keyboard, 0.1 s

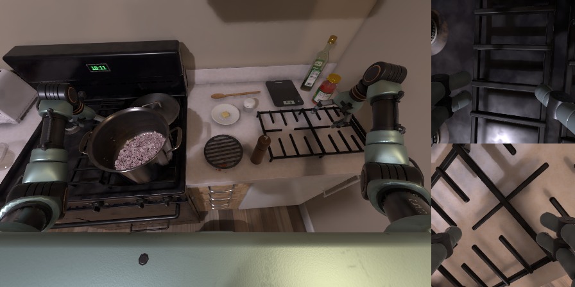R 467 530 468, -11 98 17, 81 19 -55, 82, tips 0 -54 146, 12 47 147, -12 44 147. L -536 562 464, -24 93 28, 97 23 8, 66, tips 0 42 142, 12 -40 142, -12 -41 143. Base. Head 0 57. Camera 1582, 0 84 54, 100 0 0

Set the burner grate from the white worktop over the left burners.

R> d3 f6 w4 j1 x15 thumb 0 2 0 index 0 -2 0 middle 0 2 0
